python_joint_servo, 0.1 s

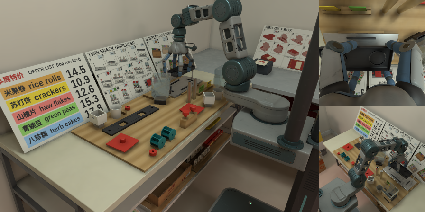R joints 5 9 16 98 -2 67 -57, 598 -98 131, -1 1 -100, 71 71 1, 112, tips 0 -65 157, 65 0 158, 0 66 158, -66 0 158. Torso joints 581. Base. Camera -133 1082 607, 52 -72 -45, -81 -59 2
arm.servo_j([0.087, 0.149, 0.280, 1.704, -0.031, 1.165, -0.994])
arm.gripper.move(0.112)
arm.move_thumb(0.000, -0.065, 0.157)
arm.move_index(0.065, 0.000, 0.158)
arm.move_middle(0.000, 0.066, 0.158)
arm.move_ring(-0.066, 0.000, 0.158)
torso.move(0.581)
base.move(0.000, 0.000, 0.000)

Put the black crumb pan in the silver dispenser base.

arm.servo_j([0.085, 0.147, 0.339, 1.803, -0.013, 1.000, -1.005])
arm.gripper.move(0.097)
arm.move_thumb(0.000, -0.043, 0.155)
arm.move_index(0.031, 0.000, 0.153)
arm.move_middle(0.000, 0.031, 0.153)
arm.move_ring(-0.030, 0.000, 0.153)
